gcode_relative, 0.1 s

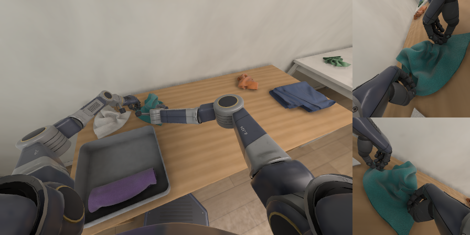R 596 110 822, 17 5 -98, 99 -3 16, 0, tips 16 47 121, 21 56 124, 4 55 123, -12 54 122, -28 55 109. L 667 278 817, 17 -3 -99, -69 71 -14, 0, tips 16 -42 122, 21 -57 125, 4 -57 124, -13 -52 121, -27 -55 109. Base. Head 0 52. Camera 109 2 1427, 62 0 -79, 0 -100 0

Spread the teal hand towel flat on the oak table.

T1 G91 G1 X-0.2 Y0.5 Z3.4 A0.0 B1.0 C-1.9 S4.3
T1 M100 (thumb) -1.0 -8.9 1.9
T1 M100 (index) 0.1 5.2 1.1
T1 M100 (middle) 0.0 3.1 0.1
T1 M100 (ring) 0.0 4.0 0.0
T1 M100 (little) 0.0 2.1 0.0
